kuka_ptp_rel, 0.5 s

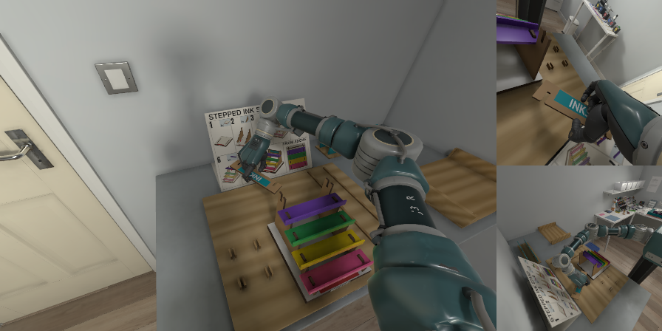R joints 91 45 -95 64 129 -93 -100, 564 -223 117, 0 1 -100, -49 87 1, 24, tips 16 20 107, 17 73 108, 6 45 63, -10 42 56, -22 41 51. Torso joints 626. Base. Head -21 40. Camera 134 -35 557, 72 -27 -64, -36 -93 0

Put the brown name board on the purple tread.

PTP_REL {A1 8.27, A2 19.50, A3 -0.12, A4 22.45, A5 -4.58, A6 18.26, A7 38.34}
GRIP(9.2)
SET_torso({t1 1.4})
